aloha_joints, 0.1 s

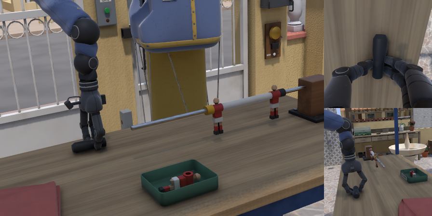R joints 101 45 -124 86 -62 7 -69, 854 -420 823, 6 0 -100, -94 -35 -6, 25, tips 0 -24 176, 15 24 178, -15 24 177. Torso joints 692. Camera 2247 -328 1378, -95 9 -31, 12 99 -7
[1.771, 0.783, -2.168, 1.508, -1.075, 0.118, -1.199, 0.17, 0.000, -0.024, 0.176, 0.015, 0.024, 0.178, -0.015, 0.024, 0.177, 0.692]

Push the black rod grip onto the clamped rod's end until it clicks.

[1.774, 0.783, -2.167, 1.510, -1.077, 0.116, -1.197, 0.06, 0.000, -0.007, 0.169, 0.015, 0.010, 0.173, -0.015, 0.010, 0.173, 0.692]
